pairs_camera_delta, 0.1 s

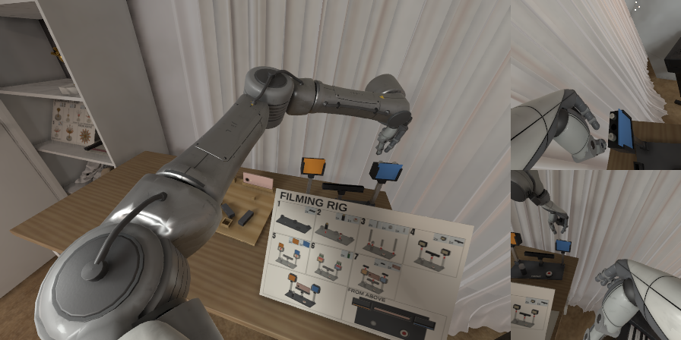R 530 107 317, -26 73 64, 56 -42 71, 104, tips 9 -10 133, 25 112 135, 7 113 135, -11 113 131. L 451 -70 681, -1 77 64, -91 26 -32, 11, tips 15 -31 134, 17 -68 135, 7 -48 68, -11 -46 62. Base. Head 46 33. Camera 586, 0 -84 -55

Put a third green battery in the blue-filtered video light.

R: position x=+0 y=+0 z=+0 | L: position x=-31 y=-26 z=-21 rotation rx=-0.2 ry=+0.1 rz=+0.0 grip=+2 thumb thumb_x=+0 thumb_y=+1 thumb_z=+0 index index_x=+0 index_y=-4 index_z=+0 middle middle_x=+0 middle_y=+3 middle_z=+7 ring ring_x=+0 ring_y=+1 ring_z=+6 | base forward=+0 left=+0 turn_left=+0.0
